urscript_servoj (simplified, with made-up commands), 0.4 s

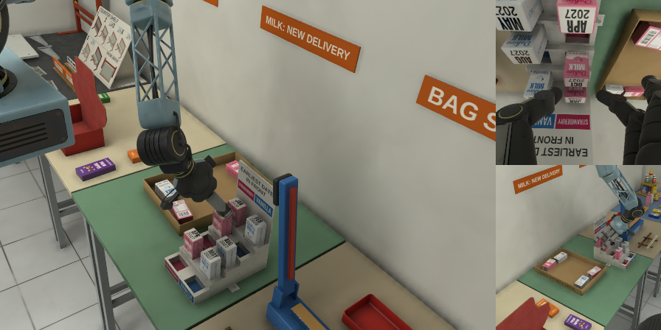R joints -31 80 -27 133 -7 -61 -45, 548 -31 183, 56 -5 -83, 11 99 1, 54, tips 0 -38 176, 30 103 172, 0 40 178, -30 105 172. Torso joints 892. Camera -39 -698 925, 59 57 -57, 73 -67 8
servoj([-0.5457, 1.3930, -0.4732, 2.3222, -0.1247, -1.0562, -0.7925])
rq_move(164)
set_thumb([0.000, -0.038, 0.176])
set_index([0.030, 0.103, 0.172])
set_middle([0.000, 0.040, 0.178])
set_ring([-0.030, 0.105, 0.172])
set_torso([0.892])

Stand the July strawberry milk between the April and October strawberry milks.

servoj([-0.5694, 1.2547, -0.3997, 2.3015, -0.0046, -0.7331, -0.6639])
rq_move(162)
set_thumb([0.000, -0.041, 0.176])
set_index([0.030, 0.123, 0.159])
set_middle([0.000, 0.038, 0.178])
set_ring([-0.030, 0.123, 0.158])
